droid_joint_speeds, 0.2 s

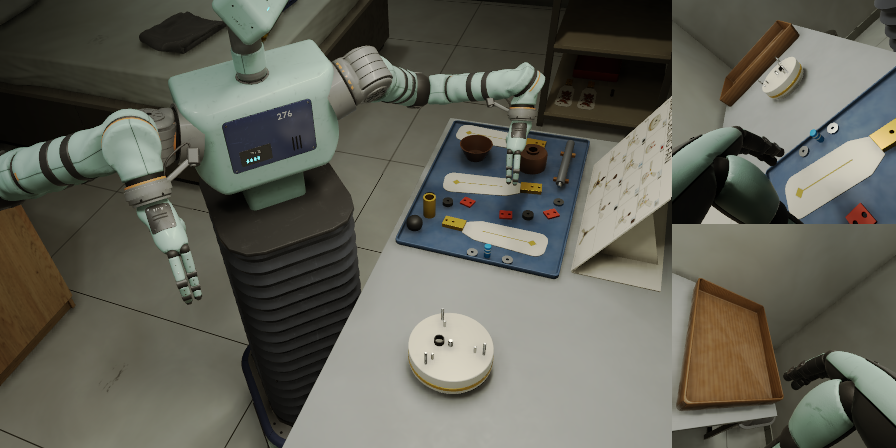R joints 98 80 -59 110 119 -105 87, 470 -239 1282, 0 0 -100, 100 0 0, 81, tips 13 -10 103, 18 89 104, 3 90 105. L joints -34 39 56 108 128 -114 -25, 156 550 963, 0 0 -100, -83 56 0, 81, tips 13 10 103, 18 -89 104, 3 -89 105. Torso joints 317. Base. Camera 1167 -215 1938, -71 21 -67, 37 92 -10

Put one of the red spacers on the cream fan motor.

[0.00, 0.00, 0.00, 0.00, 0.00, 0.00, 0.00, 0.00, 0.000, 0.000, 0.000, 0.000, 0.000, 0.000, 0.000, 0.000, 0.000, 0.00, 0.00, 0.00, 0.00, 0.00, 0.00, 0.00, 0.12, 0.000, 0.000, 0.000, -0.020, 0.000, 0.000, 0.000, 0.191, -0.070, 0.000, 0.000, 0.000, 0.00]
